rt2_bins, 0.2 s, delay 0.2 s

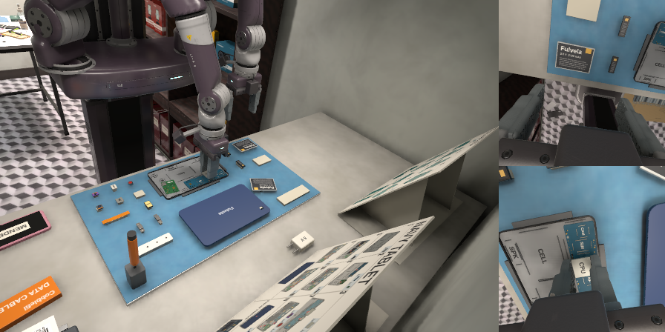R 398 44 37, 0 0 -100, 100 -1 0, 23. L 306 219 139, 0 0 -100, 0 -100 0, 94. Base. Camera 932 -361 578, -55 58 -60, 64 75 14

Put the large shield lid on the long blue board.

0 129 128 127 128 128 128 203 128 128 128 128 128 128 1 128 128 128
